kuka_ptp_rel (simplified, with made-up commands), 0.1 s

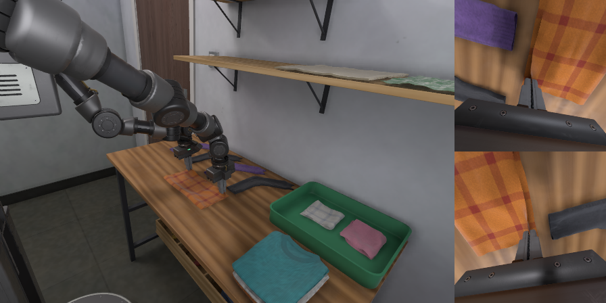R joints 62 -17 -144 15 -41 23 54, 615 -53 30, 14 2 -99, 98 12 14, 2. L joints 26 -10 -5 59 35 -75 -109, 582 192 29, 14 1 -99, -98 -13 -14, 2. Torso joints 933. Base. Camera 138 -744 585, 53 74 -41, 83 -56 5

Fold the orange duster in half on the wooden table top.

R: PTP_REL {A1 -0.09, A2 -0.09, A3 -0.63, A4 -0.19, A5 0.31, A6 0.43, A7 0.45}
R: GRIP(0.0)
L: GRIP(0.0)
